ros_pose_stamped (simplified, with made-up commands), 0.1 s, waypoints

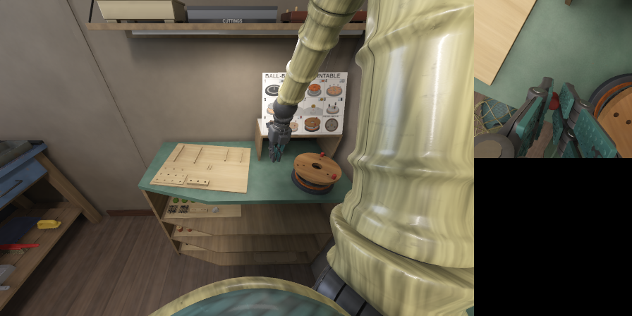R 565 -461 153, 1 2 -100, -30 -95 -2, 12. Camera 126 -40 613, 69 -36 -63, -46 -89 0
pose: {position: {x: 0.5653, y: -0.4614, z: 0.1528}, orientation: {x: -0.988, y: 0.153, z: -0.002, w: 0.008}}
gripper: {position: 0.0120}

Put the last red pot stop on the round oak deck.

pose: {position: {x: 0.5466, y: -0.5123, z: 0.1604}, orientation: {x: -0.988, y: 0.153, z: 0.001, w: 0.004}}
gripper: {position: 0.0001}
